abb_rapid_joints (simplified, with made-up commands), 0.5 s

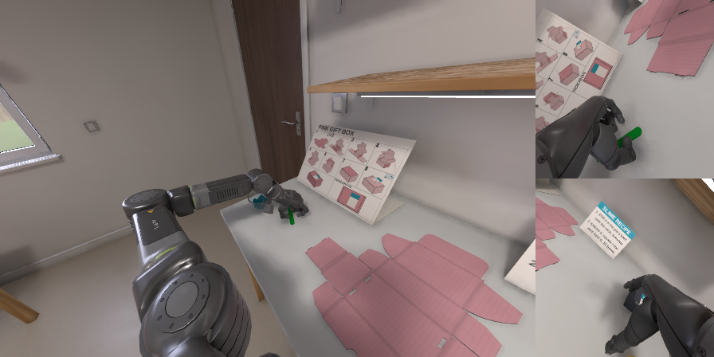R joints 89 93 -55 139 85 -71 36, 377 -303 971, 9 1 -100, 97 23 9, 96, tips 15 -11 123, 24 104 125, 6 104 126, -10 40 66, -22 39 60. L joints 104 110 -102 109 93 -46 -29, 367 544 815, 6 18 -98, -93 37 1, 14, tips 17 -27 107, 18 -67 108, 6 -44 73, -10 -41 63, -21 -40 57. Torso joints 186. Base. Head 65 26. Camera 112 84 1294, 31 81 -49, 89 -43 -14
T_ROB_R: MoveAbsJ [89.0,92.6,-55.2,138.6,85.0,-71.2,35.9], v10, fine, tool0;
T_ROB_R: g_MoveTo 96.0;
T_ROB_R: Set_thumb [14.6,-10.6,123.1];
T_ROB_R: Set_index [23.9,104.2,124.9];
T_ROB_R: Set_middle [6.5,104.5,125.6];
T_ROB_R: Set_ring [-10.2,40.1,66.2];
T_ROB_R: Set_little [-21.6,38.9,59.9];
T_ROB_L: MoveAbsJ [103.7,109.6,-101.6,108.6,93.1,-46.4,-28.9], v10, fine, tool0;
T_ROB_L: g_MoveTo 13.6;
T_ROB_L: Set_thumb [16.7,-26.5,107.2];
T_ROB_L: Set_index [18.0,-66.8,107.6];
T_ROB_L: Set_middle [6.2,-43.5,72.9];
T_ROB_L: Set_ring [-9.9,-40.9,62.8];
T_ROB_L: Set_little [-21.3,-39.6,57.4];
Set_torso [185.9];
Set_base [0.0,0.0,0.0];
Set_head [64.7,25.7];

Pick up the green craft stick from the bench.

T_ROB_R: MoveAbsJ [89.0,92.6,-55.3,138.6,85.0,-71.2,35.9], v10, fine, tool0;
T_ROB_R: Set_thumb [14.5,-11.0,124.0];
T_ROB_R: Set_index [23.6,103.9,125.4];
T_ROB_R: Set_middle [6.4,104.6,125.6];
T_ROB_R: Set_ring [-10.3,40.3,65.6];
T_ROB_R: Set_little [-21.3,39.0,59.9];
T_ROB_L: MoveAbsJ [106.2,104.1,-97.9,92.3,109.3,-58.5,-37.0], v150, fine, tool0;
T_ROB_L: g_MoveTo 19.5;
T_ROB_L: Set_thumb [16.7,-23.2,106.2];
T_ROB_L: Set_index [17.0,-70.7,107.3];
T_ROB_L: Set_middle [6.2,-43.8,73.6];
T_ROB_L: Set_ring [-9.9,-40.9,65.6];
T_ROB_L: Set_little [-20.7,-39.1,59.2];
Set_base [0.1,-0.1,0.0];
